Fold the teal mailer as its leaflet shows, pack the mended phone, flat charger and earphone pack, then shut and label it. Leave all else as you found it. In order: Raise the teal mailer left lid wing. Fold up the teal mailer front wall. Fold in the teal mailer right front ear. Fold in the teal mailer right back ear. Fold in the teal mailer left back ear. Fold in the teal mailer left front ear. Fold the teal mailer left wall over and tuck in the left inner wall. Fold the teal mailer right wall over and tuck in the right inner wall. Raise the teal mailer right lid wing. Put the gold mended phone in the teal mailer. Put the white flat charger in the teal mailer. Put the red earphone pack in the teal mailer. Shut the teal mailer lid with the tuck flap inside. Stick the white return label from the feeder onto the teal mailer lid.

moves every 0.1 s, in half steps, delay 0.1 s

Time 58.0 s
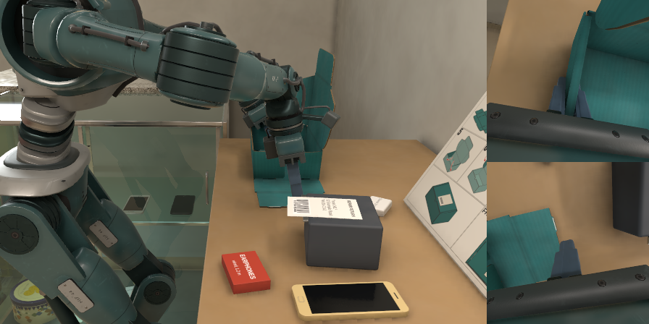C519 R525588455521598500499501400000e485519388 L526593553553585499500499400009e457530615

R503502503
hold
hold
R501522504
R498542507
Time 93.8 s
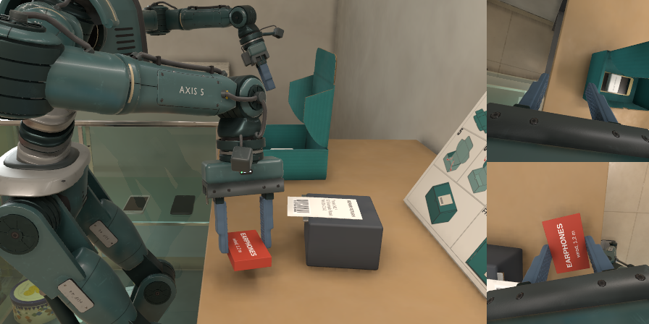C519 R499581401505598480403500475053e441515362 L521559582538591482503479402060e434514627

R509452562500478500500
R513474586500470500500e567512519
R515488600500464500500e583516529
R515494606500460500500e593520543
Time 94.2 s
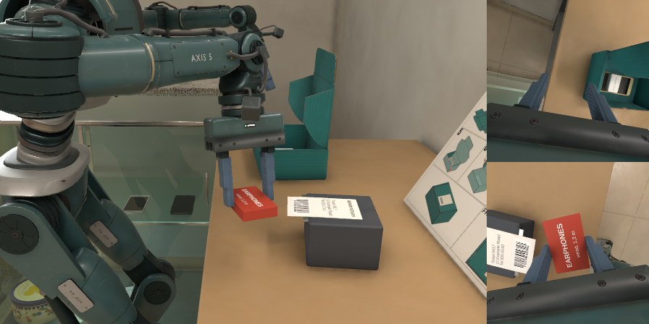C519 R501572413509598481408500460053e450517364 L521559582538591482503479402060e434514627

R515498608501460502500e592520547
R515498608500460500500e590520556
R516496610502462499500e587516565
R516496610502462499500e582512573
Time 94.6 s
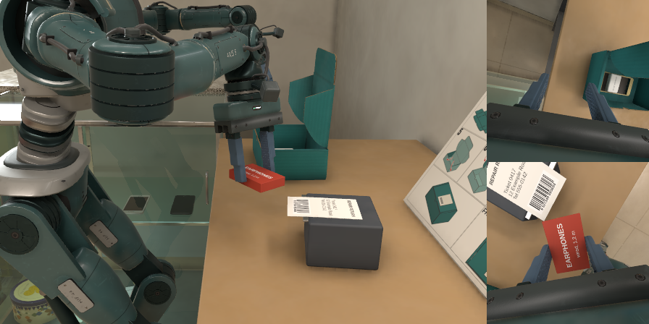C519 R504571437514598484425500434053e471521375 L522559582538591482503479402060e434514627

R515496608500460500500e576512579
R513498608500460500500e569510583
R513496608502460499500e560500583
R515496608502460499500
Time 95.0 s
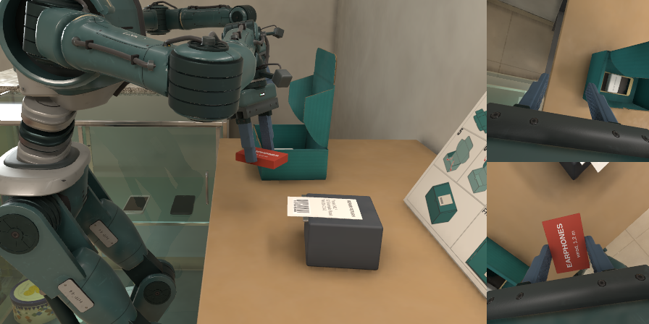C519 R508570461518598489448500415053e488523393 L522559582538591482503479402060e434514627

R517496607502462499500
R521498606502462499500
R526498603502464499500
R536500600502466499500
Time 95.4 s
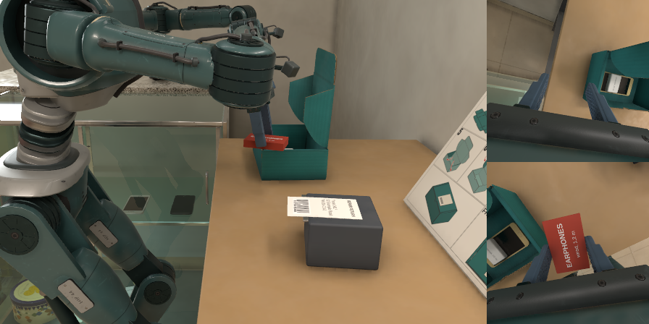C519 R511569485520598495476500403053e498524412 L521559582538591482503479402060e434514627

R544504598500468500500
R548512590500472500500
R549524578502478499500e505502571
R540548553502488499500e499514550
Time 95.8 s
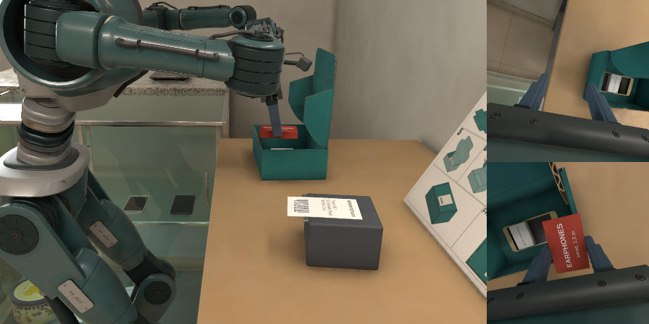C519 R520570507520598499500499400053e502523432 L521559582538591482503479402060e434514627

R528568527e495528528
R515580510e493536510
R506578500
R499558498
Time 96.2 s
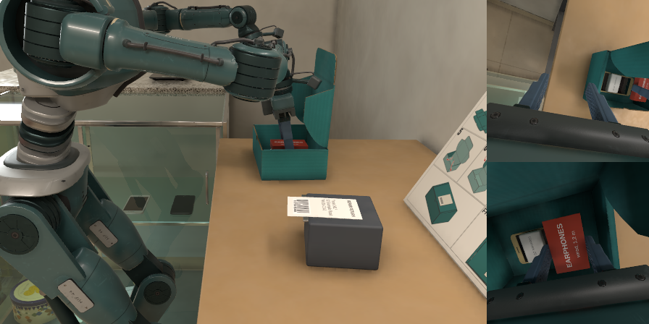C519 R527586515520598501505500400053e501530440 L522559582538591482503479402060e434514627

R499536498
R500516500
R499504498500500500497
R499504498
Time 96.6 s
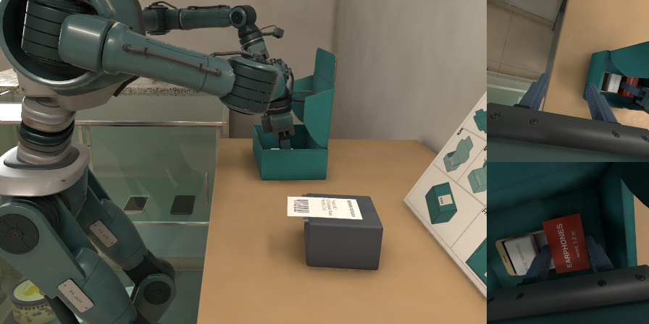C519 R527592515521598501505500400053e500533440 L521559582538591482503479402060e434514627

R499504498500500500500
hold
hold
R500500500
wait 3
R499502498500500500514 L512474482522514490500
R499500498 L523450464542528478500
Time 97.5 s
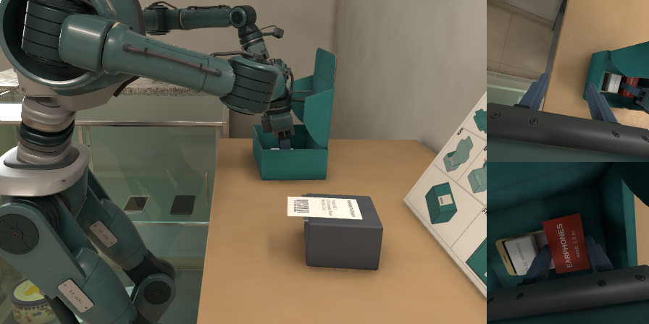C519 R527592515521598501505500400053e501533440 L522559582539591483502481402060e434514627

R499484498 L527442455546532473500
R500460500 L526442458546532473500
R500442500 L526442460548532472500
R499434498 L528442459548532472500
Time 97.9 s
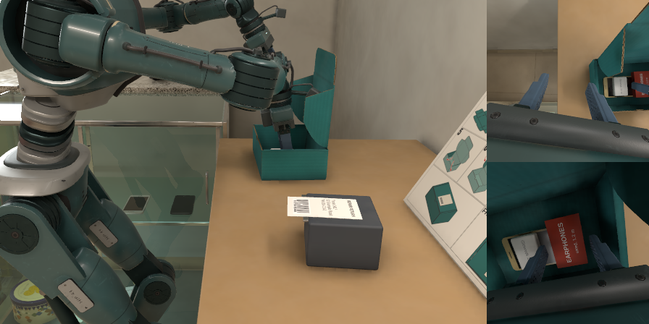C519 R527585515521598501505500400067e501529439 L528544571558581506475524406060e446511623

R499434496502500499500 L526442458547532475500
R495442489504500501500 L526442458546532473500e538474479
R487462466511500503500e502486446 L526442460546532473500e537474477
R479484446518500505500 L526442460546530473500
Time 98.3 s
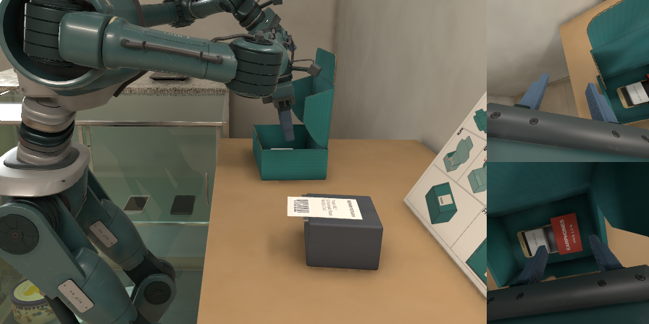C519 R526573513520598504505503400067e502525437 L533533563574566515464557426060e453507619

R477500438524500506500 L528444457546530473500
R479508439528500505500 L528444457547532475500
R487516446530500504500 L531448454545530475500
R495522452534500503500 L536458449539528477500
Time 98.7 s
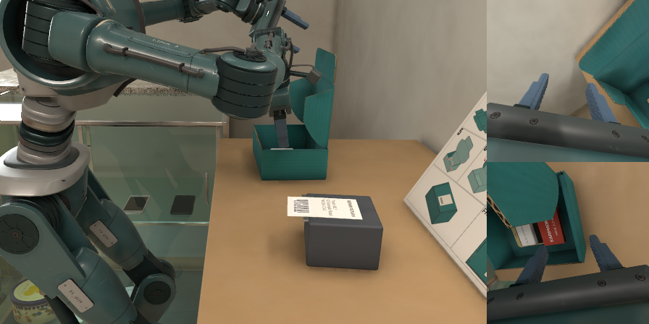C519 R521573499517596523505523403067e498528416 L539520554589543515465585461060e460503615

R500526454536500502500 L544470440534524480500e538486467
R501526458534500501500 L550480434529520484500e546484456
R501528475521500500500 L553486429527518484500e549490451
R500530492 L550492434523516485500e544494450
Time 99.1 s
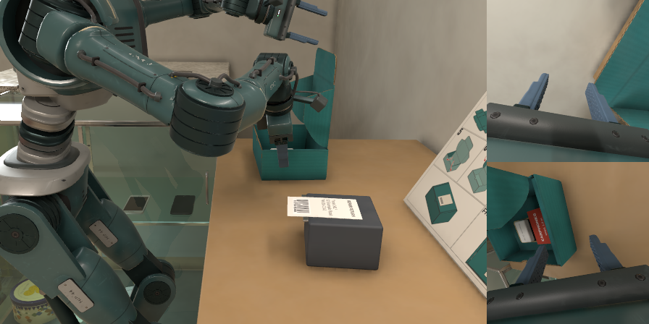C519 R520579490515587547505546412067e486536395 L549514540596527508474596489060e468500607

R500528500 L529510461512510492500e525504472
R501524502 L503526489
R500516500 L492532500
L492528500
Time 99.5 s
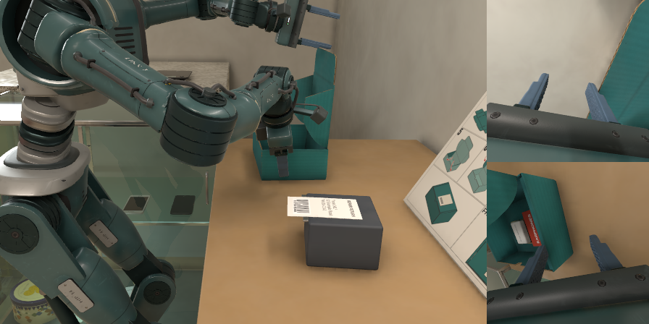C519 R520583490515586549505549413067e484538393 L554517533598521504479598499060e474501601

L481520499
L466520499501500502500
L452522499
L446526498
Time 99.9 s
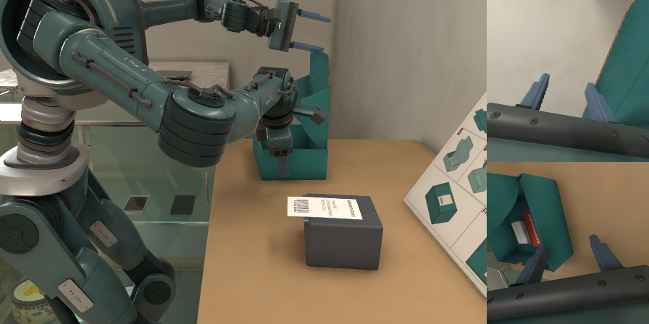C519 R520583490515585550505549413068e483539393 L548518532598518504482598499058e474503602

L452528499e495500504
L462528498
L473532499
L484536500
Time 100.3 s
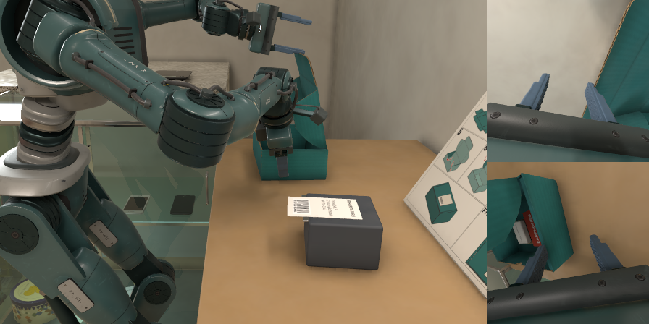C519 R520583490515585550505550413067e483539393 L537520532598518504482598499058e472503604

L487544499
L492554500
L496558501501500510500
L498550501499500513500
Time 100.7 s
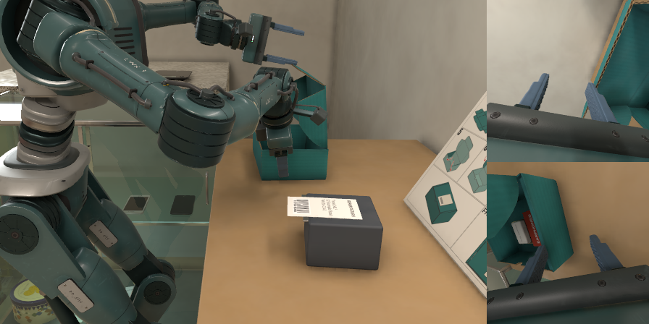C519 R520583490515585550505550413068e483539393 L534527532598520504480598499059e472506604

L502546501498500523500
L509548502498498536500
L513544503497498549500e500480500
L515540502498500561500
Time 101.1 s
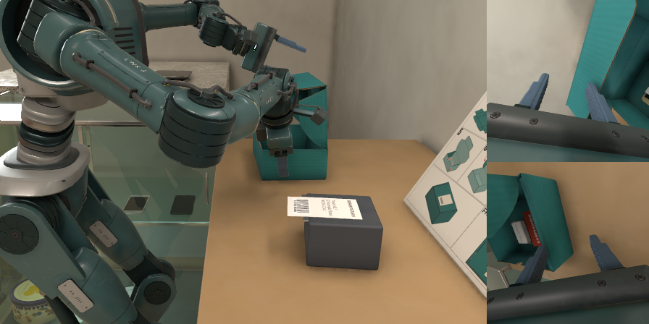C519 R520583490515585550505550413068e483539393 L534536532592540505460592498059e473508604

L516538504498500569500
L514536504496498574500
L507536504497498578500
L501536502496500582500
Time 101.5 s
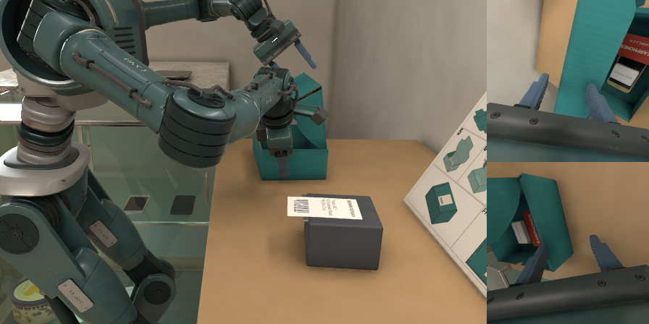C519 R520583490515585550505550413068e483539393 L537544532553585503415553496060e476502599

L488540501496500582500
L475546501497500580500
L469548500498500559500
L465550499499500534500
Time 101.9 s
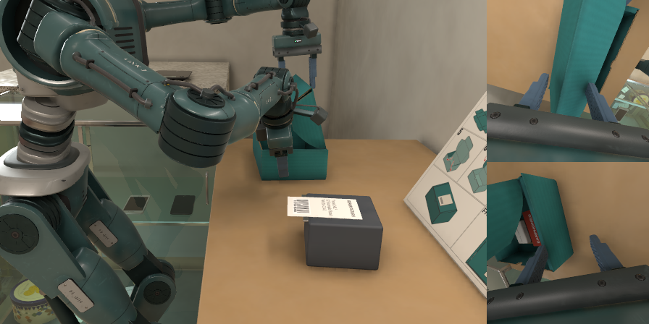C519 R520583490515585550505550413068e483539393 L533551532504600500400504495060e482503590

L465544501502500506500e494514514
L473534501502500485500
L484524502502500485500
L494514502501500496500
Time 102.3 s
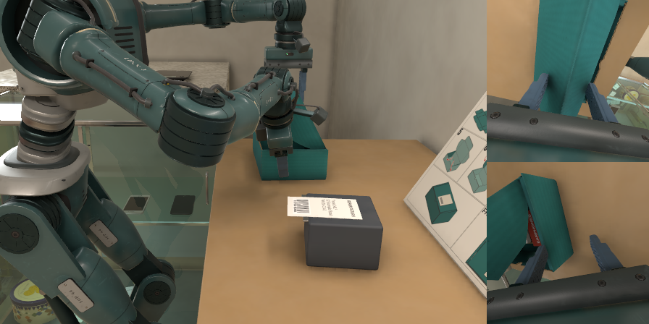C519 R520583490515585550505549413067e483538393 L527558531503600500400503495061e481507592

hold
hold
R497486488494500502460 L481520499502500485490
R494460477494500500460 L464532498504500468490
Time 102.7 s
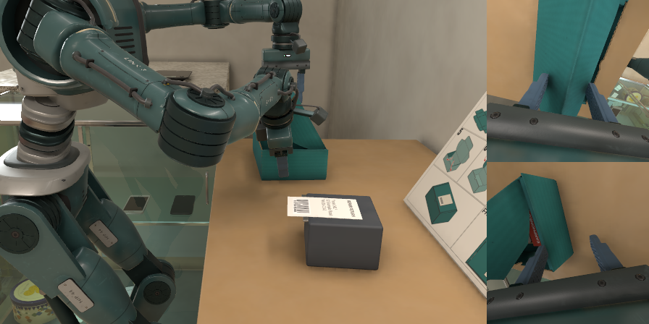C519 R520582489514586549504549413066e483538392 L525560531509600500400509495058e480507595

R493440473496500495460 L460540499503500460490
R491446469499498490467 L468544498502500456492
R492466457505494474500 L479544498503500458500
R491484444508490454500 L483540498502500468500
